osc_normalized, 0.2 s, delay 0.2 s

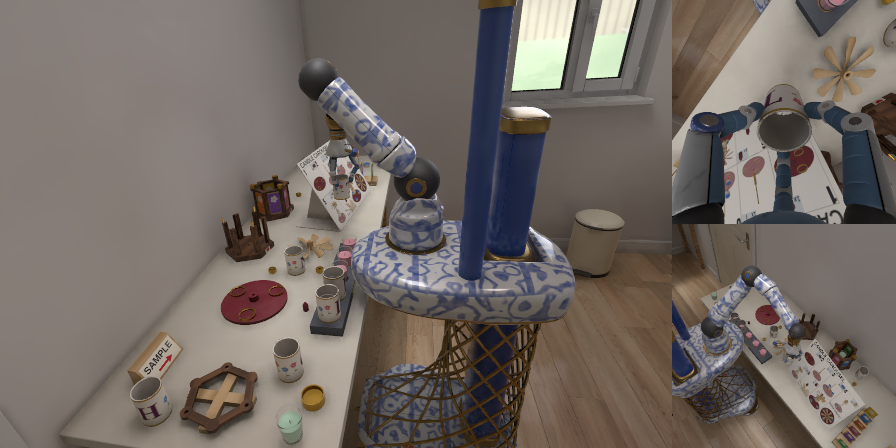R 319 -335 1032, 1 2 -100, 97 25 2, 52, tips 0 -33 146, 29 17 146, -31 17 147. Base. Camera 71 876 1491, 20 -87 -46, -98 -18 -8

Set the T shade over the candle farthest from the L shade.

[-0.003, -0.001, 0.002, 0.001, 0.000, -0.007, 0.47, 0.000, 0.000, 0.000, 0.000, 0.000, 0.000, 0.000, 0.000, 0.000, -0.056, 0.260, 0.000]
